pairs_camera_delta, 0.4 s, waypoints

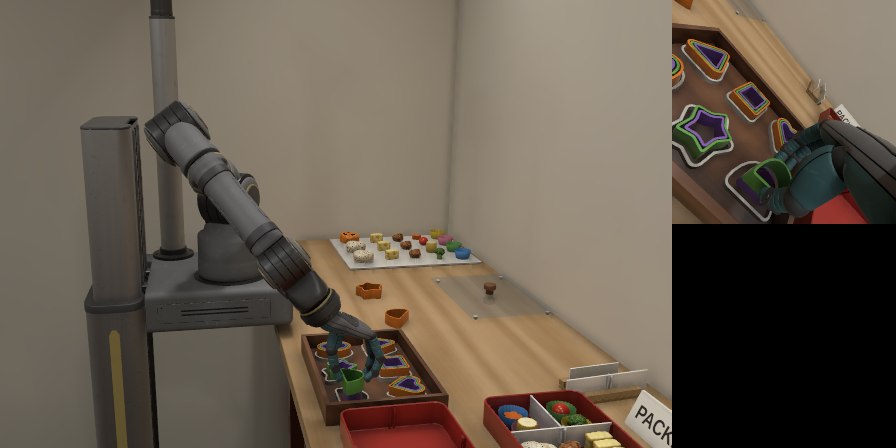R 27 234 1100, 0 97 22, 98 -5 18, 30, tips 13 18 104, 18 60 105, 4 60 105. Base. Camera 547, 1 -97 -24

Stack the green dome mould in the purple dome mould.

position x=+0 y=+11 z=+2 grip=-15 thumb thumb_x=+1 thumb_y=+5 thumb_z=-1 index index_x=+0 index_y=-5 index_z=-1 middle middle_x=+0 middle_y=-2 middle_z=+0 | base forward=+0 left=+0 turn_left=+0.0
